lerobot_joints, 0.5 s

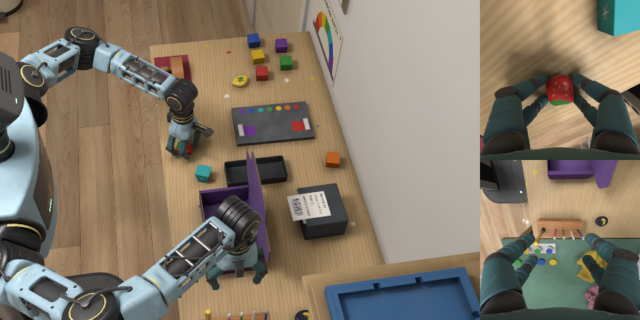R joints 128 47 -122 93 115 -86 38, 498 -253 263, 0 0 -100, 100 0 0, 70, tips 19 -43 131, 19 43 131, -19 43 131, -19 -43 131. L joints 45 60 -60 104 67 -85 92, 444 287 15, 0 0 -100, -61 -80 0, 32, tips 19 24 131, 19 -24 131, -19 -26 131, -19 29 132. Torso joints 668. Base. Camera 378 -852 1492, 12 58 -80, 99 -16 2
{"right_j1.pos": 128.1, "right_j2.pos": 46.9, "right_j3.pos": -122.1, "right_j4.pos": 93.0, "right_j5.pos": 114.8, "right_j6.pos": -86.5, "right_j7.pos": 38.1, "right_grip.pos": 62, "right_thumb_x.pos": 18.6, "right_thumb_y.pos": -42.8, "right_thumb_z.pos": 131.3, "right_index_x.pos": 18.6, "right_index_y.pos": 43.1, "right_index_z.pos": 131.0, "right_middle_x.pos": -18.6, "right_middle_y.pos": 43.2, "right_middle_z.pos": 131.0, "right_ring_x.pos": -18.6, "right_ring_y.pos": -42.7, "right_ring_z.pos": 131.0, "left_j1.pos": 44.8, "left_j2.pos": 59.5, "left_j3.pos": -59.9, "left_j4.pos": 104.0, "left_j5.pos": 66.9, "left_j6.pos": -85.0, "left_j7.pos": 92.2, "left_grip.pos": 28, "left_thumb_x.pos": 18.5, "left_thumb_y.pos": 23.5, "left_thumb_z.pos": 131.0, "left_index_x.pos": 18.6, "left_index_y.pos": -24.4, "left_index_z.pos": 131.4, "left_middle_x.pos": -18.6, "left_middle_y.pos": -25.7, "left_middle_z.pos": 130.9, "left_ring_x.pos": -18.6, "left_ring_y.pos": 28.7, "left_ring_z.pos": 131.5, "t1.pos": 667.7, "forward.pos": 0.0, "left.pos": 0.0, "turn_left.pos": 0.0}

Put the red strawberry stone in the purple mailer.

{"right_j1.pos": 128.2, "right_j2.pos": 47.1, "right_j3.pos": -122.1, "right_j4.pos": 93.2, "right_j5.pos": 114.8, "right_j6.pos": -86.5, "right_j7.pos": 38.2, "right_grip.pos": 62, "right_thumb_x.pos": 18.6, "right_thumb_y.pos": -43.0, "right_thumb_z.pos": 131.3, "right_index_x.pos": 18.6, "right_index_y.pos": 43.5, "right_index_z.pos": 131.2, "right_middle_x.pos": -18.6, "right_middle_y.pos": 43.5, "right_middle_z.pos": 131.2, "right_ring_x.pos": -18.6, "right_ring_y.pos": -43.5, "right_ring_z.pos": 131.2, "left_j1.pos": 49.8, "left_j2.pos": 61.1, "left_j3.pos": -55.9, "left_j4.pos": 108.6, "left_j5.pos": 72.1, "left_j6.pos": -93.5, "left_j7.pos": 93.5, "left_grip.pos": 10, "left_thumb_x.pos": 18.5, "left_thumb_y.pos": 16.5, "left_thumb_z.pos": 129.0, "left_index_x.pos": 18.6, "left_index_y.pos": -10.5, "left_index_z.pos": 127.5, "left_middle_x.pos": -18.6, "left_middle_y.pos": -13.9, "left_middle_z.pos": 127.9, "left_ring_x.pos": -18.6, "left_ring_y.pos": 15.1, "left_ring_z.pos": 127.8, "t1.pos": 667.6, "forward.pos": 0.0, "left.pos": -0.1, "turn_left.pos": 0.0}
